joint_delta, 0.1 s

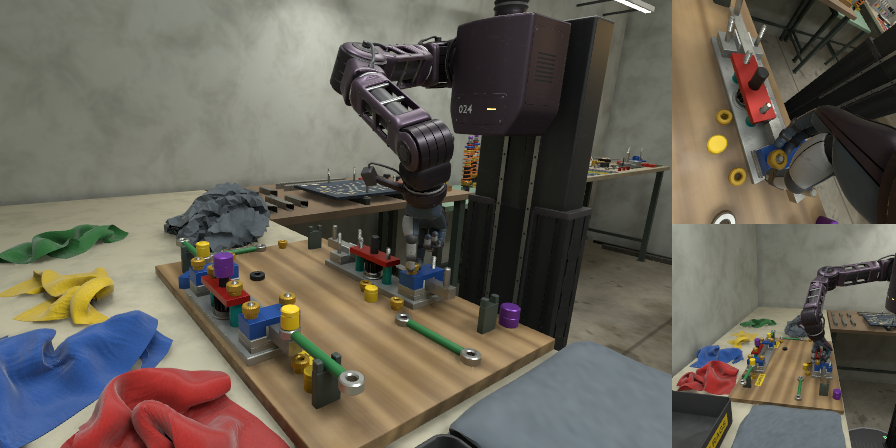R joints 85 -9 -117 73 -69 80 42, 389 98 89, 18 12 -98, -81 -55 -22, 25, tips 12 21 105, 20 58 105, 5 58 105, -8 33 54, -18 34 48. Torso joints 731. Base. Camera 879 545 319, -58 -78 -25, -81 59 3

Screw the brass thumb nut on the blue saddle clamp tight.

R510490486503500504450501t500500500i500500500m500500500r500500501l501499502 B500500500
